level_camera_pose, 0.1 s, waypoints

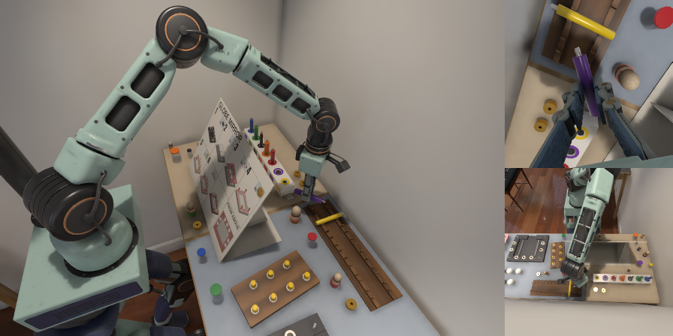R 170 637 540, 1 100 0, -48 0 -88, 16. Base. Camera 714, 0 70 71, 100 0 0
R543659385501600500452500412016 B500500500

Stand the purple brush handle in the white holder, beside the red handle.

R530660401500600500412500453009
